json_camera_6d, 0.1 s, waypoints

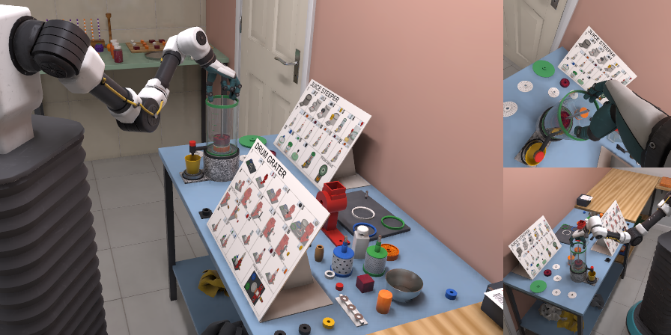R -98 -235 1645, -3 89 45, 89 -18 41, 61, tips 15 8 124, 24 84 125, 7 85 125, -10 39 64, -22 39 58. Base. Camera 822, 4 -89 -45
{"arm": {"position": [-0.098, -0.235, 1.645], "rotation": [-0.449, -0.417, 0.790, 0.893, -0.176, 0.415], "gripper": 0.061, "thumb": [0.015, 0.008, 0.124], "index": [0.024, 0.084, 0.125], "middle": [0.007, 0.085, 0.125], "ring": [-0.010, 0.039, 0.064], "little": [-0.022, 0.039, 0.058]}, "base": [0.000, 0.000, 0.000]}

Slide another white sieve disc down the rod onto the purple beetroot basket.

{"arm": {"position": [-0.097, -0.265, 1.630], "rotation": [-0.441, -0.425, 0.790, 0.897, -0.171, 0.409], "gripper": 0.061, "thumb": [0.015, 0.009, 0.124], "index": [0.024, 0.084, 0.125], "middle": [0.007, 0.084, 0.125], "ring": [-0.010, 0.040, 0.065], "little": [-0.021, 0.039, 0.058]}, "base": [0.000, 0.000, 0.000]}
